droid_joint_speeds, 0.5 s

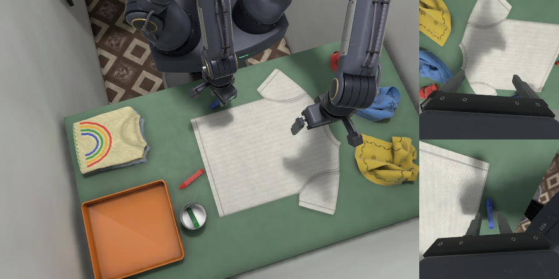R joints -67 48 -43 131 32 25 70, 294 -62 52, 0 0 -100, -94 -35 0, 35. L joints -15 32 -3 89 -20 65 23, 496 144 193, 0 0 -100, 0 -100 0, 110. Torso joints 495. Base. Camera 653 -196 984, -24 7 -97, 29 96 0

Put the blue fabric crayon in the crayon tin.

[0.21, 0.12, 0.21, 0.00, 0.10, -0.21, -0.10, 0.68, 0.00, 0.00, 0.00, 0.00, 0.00, 0.00, 0.00, 0.00, 0.000, 0.000, 0.000, 0.000]
